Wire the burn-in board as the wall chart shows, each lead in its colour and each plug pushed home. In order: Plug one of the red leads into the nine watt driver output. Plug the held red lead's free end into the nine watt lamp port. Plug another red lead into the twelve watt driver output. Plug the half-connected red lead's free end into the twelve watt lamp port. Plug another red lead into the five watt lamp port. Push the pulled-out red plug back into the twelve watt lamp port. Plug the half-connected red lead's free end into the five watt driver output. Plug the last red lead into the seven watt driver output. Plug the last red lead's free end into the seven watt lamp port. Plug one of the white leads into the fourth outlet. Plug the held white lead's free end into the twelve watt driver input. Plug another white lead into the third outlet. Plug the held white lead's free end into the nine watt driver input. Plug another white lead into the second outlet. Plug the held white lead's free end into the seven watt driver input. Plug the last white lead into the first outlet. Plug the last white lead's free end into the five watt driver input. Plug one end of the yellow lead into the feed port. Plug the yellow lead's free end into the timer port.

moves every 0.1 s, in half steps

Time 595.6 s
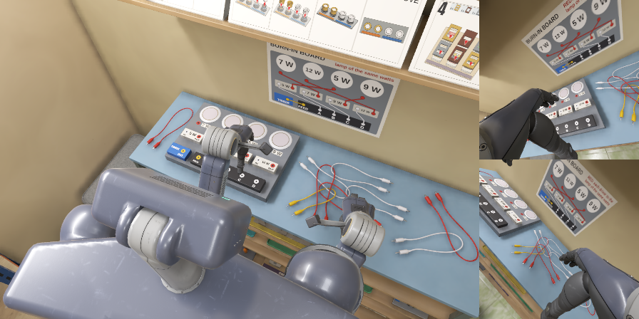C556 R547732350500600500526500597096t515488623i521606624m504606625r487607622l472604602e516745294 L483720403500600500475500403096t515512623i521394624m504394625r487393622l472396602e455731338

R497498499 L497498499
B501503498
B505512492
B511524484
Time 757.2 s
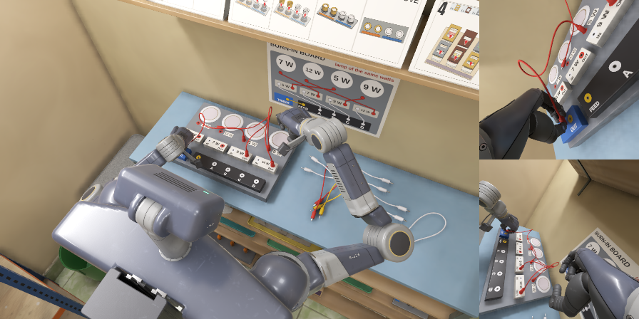C556 R514721418488597523458474587012t517527606i518566607m506543575r490540566l479539560e569723333 L418777454458588522452499413005t515463624i524442626m506445625r490457556l478458551e359757389

hold
R498498497500500500500
L498498497
L497490495
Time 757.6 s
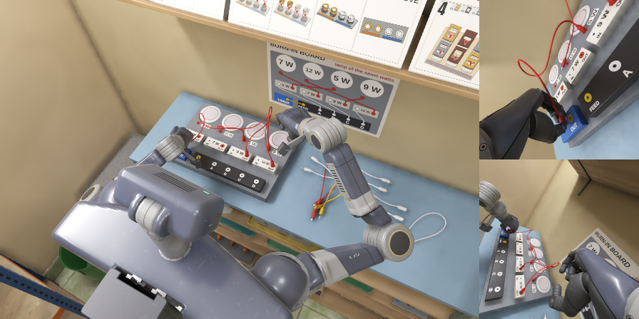C556 R514720418488597523458475587012t517527606i518566607m506543575r490540566l479539560e569723333 L418777453459588522452499413005t515463624i524442625m506445625r490457556l478458551e359757389

L491482494
L476486487500496500500
L458496477500494500500
L438506468500492500500e468504433
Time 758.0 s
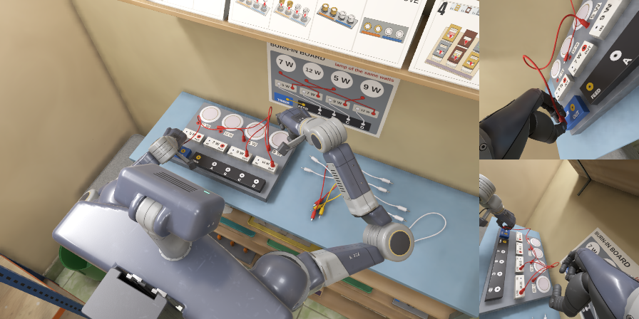C556 R514720418488597522458475587012t517527606i518566607m506543575r490540566l479539560e569723333 L411775450458588521454500411004t515463624i524442626m506445625r490457556l478458551e356757385

L430514463500490500500e466504418
L447512471500492500500
L472506484
L482504490500498500500
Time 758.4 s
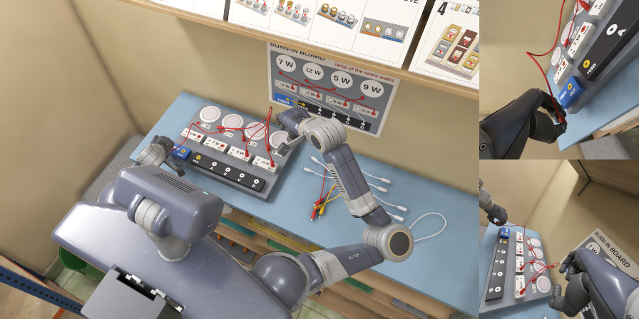C556 R514720418488597523458475587012t517527606i518566607m506543575r490540566l479539560e568723333 L401777445457588519459500409004t515463624i524442625m506445625r490457556l478458551e351757370

R502500499 L481504488500496500500
L478502487500496500500
L479502489e489488481
L483502492502498499500e453432500
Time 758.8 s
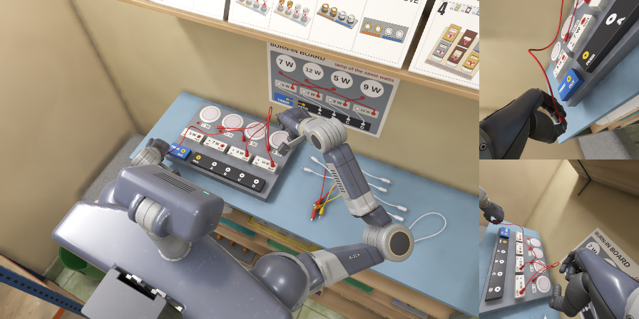C556 R514720418488597523458475587012t517527606i518566607m506543575r490540566l479539560e569723333 L397778443457588519461500408004t515463624i524442625m506445625r490457556l478458551e349757365

L481502488500496500500e421362520
L468506482500496500500e430324519
L456510478500494500500e452316510
L452510475500492500500e476334507
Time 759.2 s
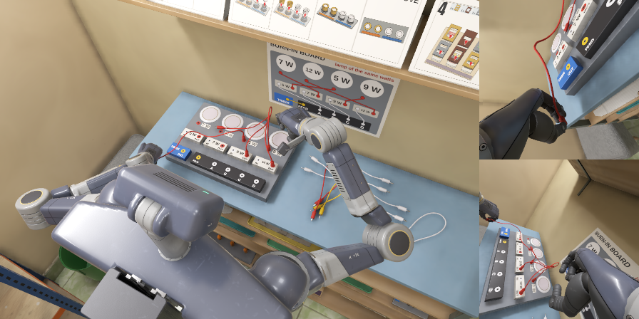C556 R514720418488597522458475587012t517527606i518566607m506543575r490540566l479539560e569723333 L389780439455588517464500407004t515463624i524442626m506445625r490457556l478458551e335721368

L460508480499494498500e497382502
L468510489499496498500e503426501
L483514510500496500500e507458526
L498516534e510490548
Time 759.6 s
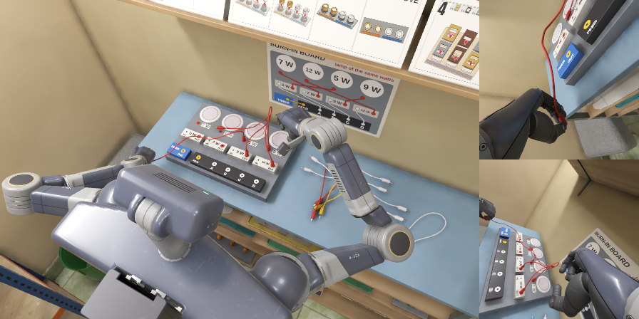C556 R514720418488597523458475587012t517527606i518566607m506543575r490540566l479539560e568723333 L383783439455588515467500405004t515463624i524442626m506445625r490457556l478458551e335702370

L506520548
L509522553
L508522551
L506520548
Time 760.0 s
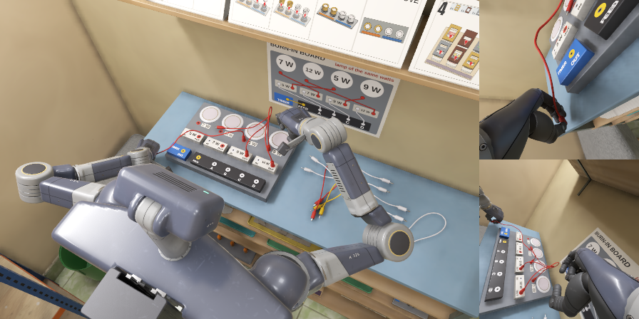C556 R514720418488597522458475587012t517527606i518566607m506543575r490540566l479539560e569723333 L385789452455588515468500405004t515463624i524442626m506445625r490457556l478458551e338707381

L506514536
L505508523
L504504510
hold
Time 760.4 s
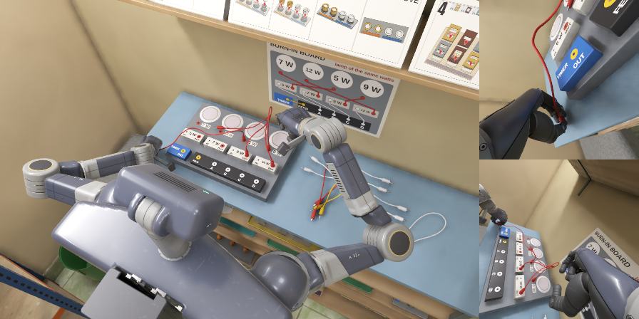C556 R514720418488597522458475587012t517527606i518566607m506543575r490540566l479539560e568723333 L385791456455588515468500405004t515463624i524442626m506445625r490457556l478458551e340710385

hold
hold
Le495516491
Le494550478
Le491570466
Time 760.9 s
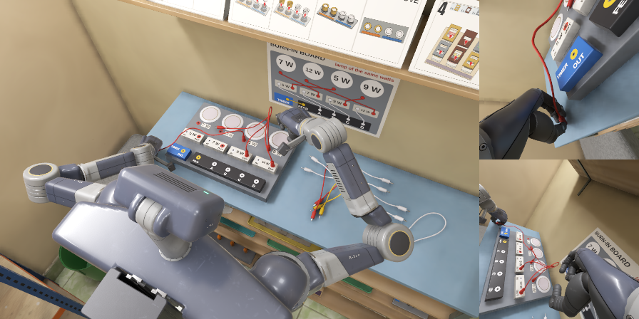C556 R514720418488597522458475587012t517527606i518566607m506543575r490540566l479539560e569723333 L386791456455588515468500405004t515463624i524442626m506445625r490457556l478458551e339715383

Le495572465
Le504578467
Le508578467
Le513576468
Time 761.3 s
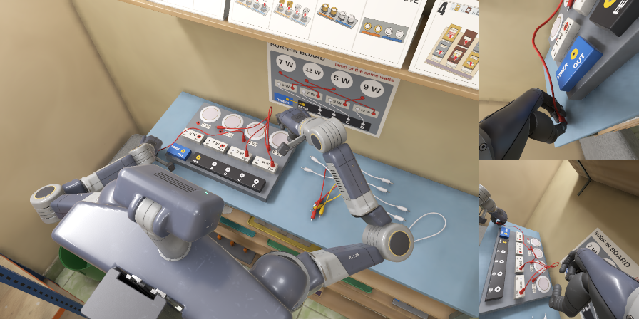C556 R514720418488597522458475587012t517527606i518566607m506543575r490540566l479539560e569723333 L385791456456588515468500405004t515463624i524442626m506445625r490457556l478458551e339732375

Le521576469
Le526576470
Le533574473
Le537572475
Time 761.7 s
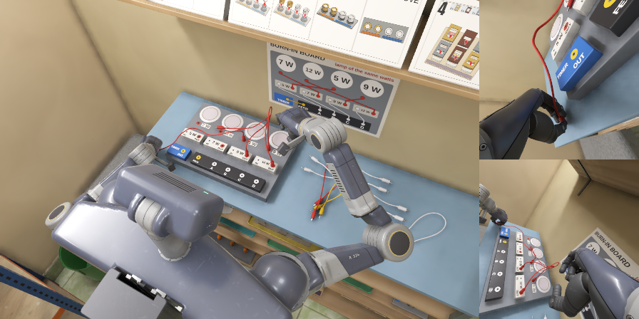C556 R514720418488597522458475587012t517527606i518566607m506543575r490540566l479539560e569723333 L385791456456588515467500405004t515463624i524442626m506445625r490457556l478458551e344748368

Le542570477
Lt502491497i499506498e546564479
L499500498t501497499i500502499m500502499
L499504498t500501500i500499500m500499500
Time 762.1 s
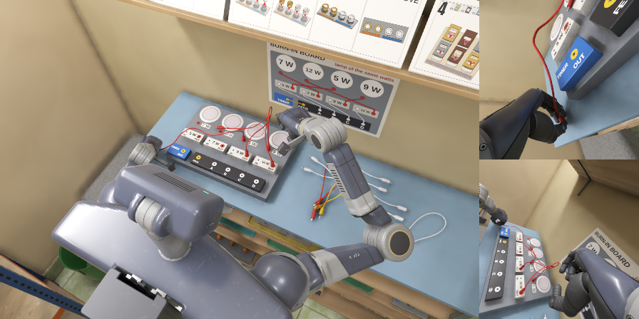C556 R514720418488597522458475587012t517527606i518566607m506543575r490540566l479539560e569723333 L385791456456588515468500405005t515463624i524442626m506445625r490457556l478458551e353760363

Lt500502500i500498500m500498500
Lt500503500i499497500m500496500
L501490497t500504500i500496500m500495500
L501478497t500507500i500494499m500491500r500501502l500501501
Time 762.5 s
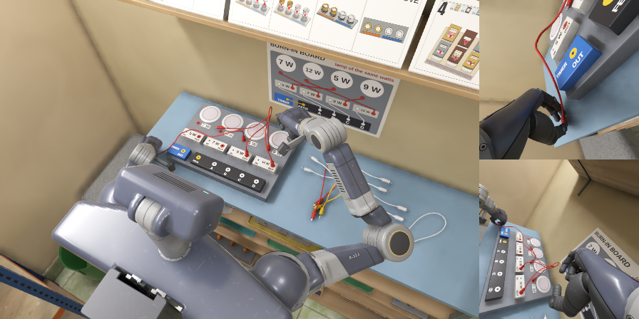C556 R514720418488597522458475587012t517527606i518566607m506543575r490540566l479539560e569723333 L385791456455588515468500405011t515466624i524439626m506442625r490457556l478458551e352760363

L501458497i500495500r500502506l501502505
L502438499i500497500r500502504l500502504
L503428498498502497500r500502506l501502506
L507430493495504491500r500501505
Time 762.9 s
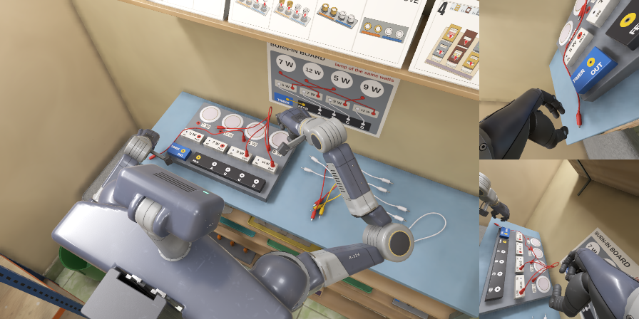C556 R514720418488597522458475587012t517527606i518566607m506543575r490540566l479539560e569723333 L386781456456588515467500406023t515472624i524433625m506434625r490459560l478460555e350756368

L518434487490508483500t500501501l501500504
L528434481483514473500r500500502l500500502
L538430474479518461500r500500501
L545426470475522455500r500500501e489466532
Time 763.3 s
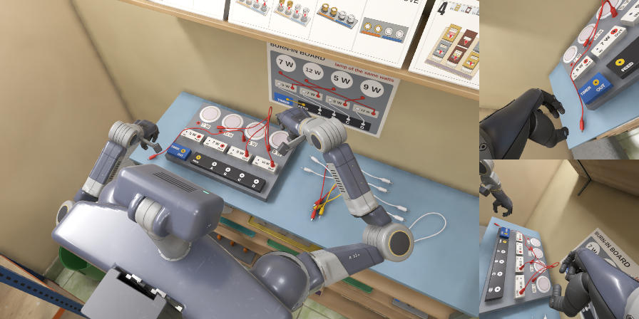C556 R514720418488597522458475587012t517527606i518566607m506543575r490540566l479539560e569723333 L393764452477597507457497410024t515473625i524433625m506434625r490460565l479461559e347750374

L549424470471524452500
L549424470471524452500
L544428473475522455500
L539436476478518460500
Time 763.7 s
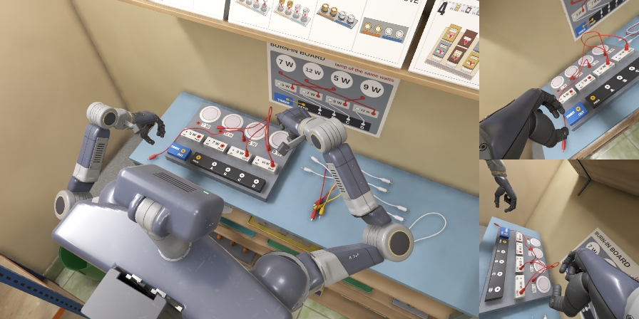C556 R514720418488597522458475587012t517527606i518566607m506543575r490540566l479539560e569723333 L405747445511599488440497420024t515473625i524433625m506434625r490460566l478461559e347745382

L531454481482514471500
L518472487489508481500
L507486493494504490500
L502496496e498494501
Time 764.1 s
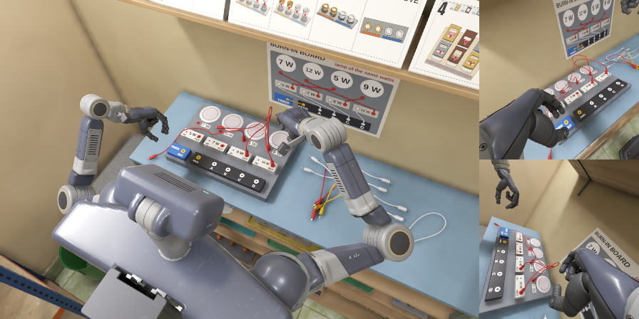C556 R514720418488597522458475587012t517527606i518566607m506543575r490540566l479539560e569723333 L410740442525594478434500425024t515473625i524433625m506434625r490460566l478461559e348744386

hold
hold
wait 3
L502500499
hold
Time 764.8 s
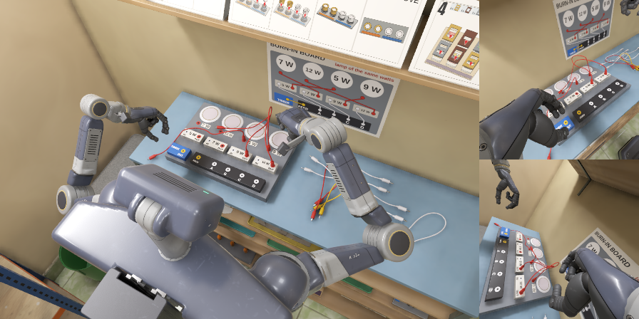C556 R514720418488597522458475587012t517527606i518566607m506543575r490540566l479539560e569723333 L410740442526594477434500425024t515473625i524433625m506434625r490460566l478461559e348743386

L501500497
hold
hold
B500503500
B500514501
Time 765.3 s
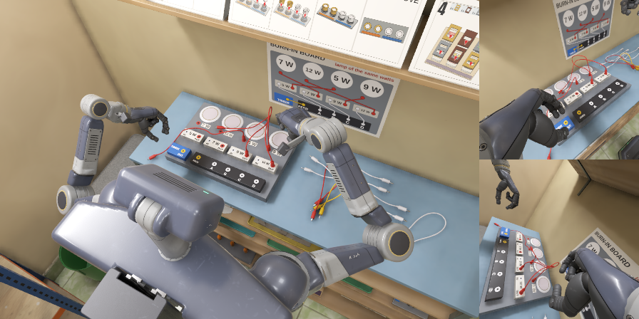C556 R514720418488597523458474587012t517527606i518566607m506543575r490540566l479539560e568723333 L410740442525594477434500425024t515473625i524433625m506434625r490460566l478461559e347744386

B501529501
B501541501
B501547502
B501547502
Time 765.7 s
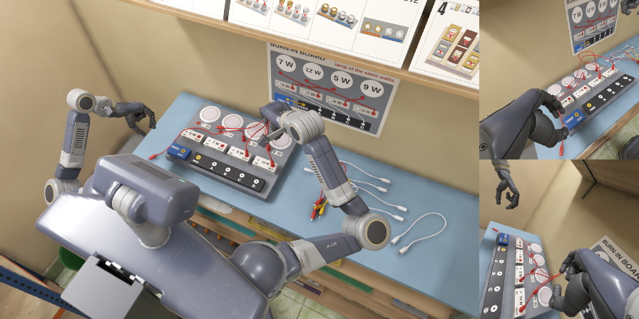C556 R502720425488597523458474587013t517527606i518566607m506543575r490540566l479539560e554723342 L398740449525594478434500425024t515473625i524433625m506434625r490460566l478461559e333744394

B501539501
B501526501
B500511500
hold
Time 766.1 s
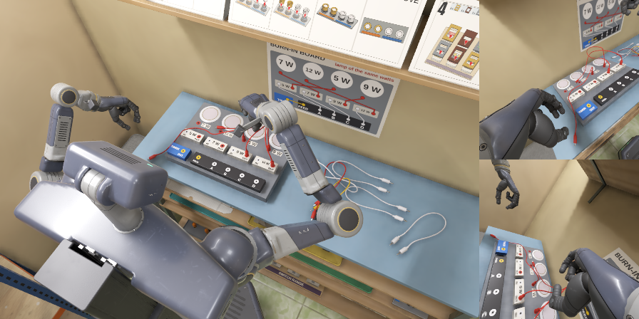C556 R487720434488597522457475587013t517527606i518566607m506543575r490540566l479539560e543723348 L383741457526594477435500424024t515473625i524433625m506434625r490460566l478461559e322743400

hold
hold
hold
hold
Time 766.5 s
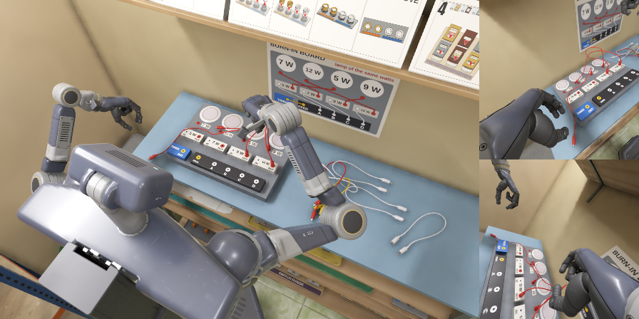C556 R488720433488597522458474587013t517527606i518566607m506543575r490540566l479539560e544723348 L384740456526594478434500424024t515473625i524433625m506434625r490460566l478461559e323743400

hold
hold
hold
R500506507499502498500t500501500
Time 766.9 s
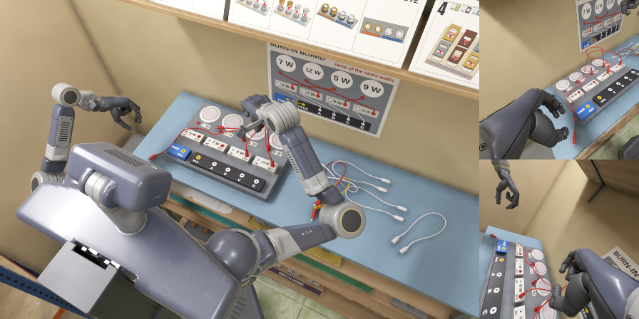C556 R488720433488597522457475587013t517527606i518566607m506543575r490540566l479539560e543723349 L384740457526594478435500424024t515473625i524433625m506434625r490460566l478461559e322744400

R497518525496504498500t500503499i500497499m500500499r500500499l500500499
R492534549493506497500t500503500i500497500m500501500
R490548569491510496500t500501500i500499500m500500499
R490556583488512496500t501503499i501497499m500500498r500500498l500500499
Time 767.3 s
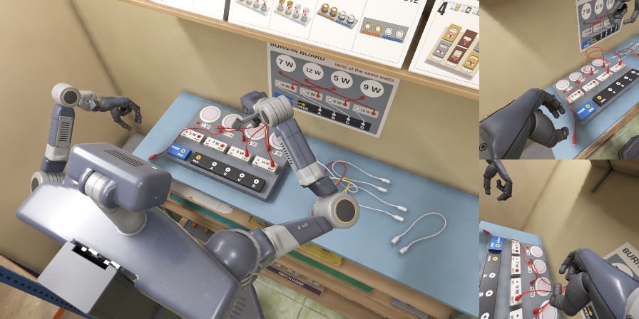C556 R487728444491598518461480590009t517530606i518564607m506544574r490540566l479539559e540722356 L384740457526594478435500424024t515473625i524433625m506434625r490460566l478461559e322743400

R488560589487514494500t500499500i500499500m500500501r500500501l500500501e457488568
R487562592486516492500t500502500i500497500m500500499r499500500l501500500e451484567
R489562591487516494500t500500501i500500501m500500501r500500501l500500501e442486570
R489562586490514495500t500502500i500498500
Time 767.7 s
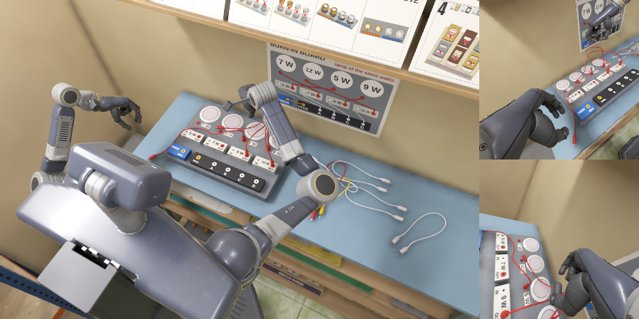C556 R484742464497600506471493595007t517531606i518562607m506543573r490540566l479539559e529719371 L384740457526594478435500424024t515473625i524433625m506434625r490460566l478461559e322743400

R491564578490512495500t500500501i500501501
R493568558493508497500
R497572534498506497500i500501500
R501572513
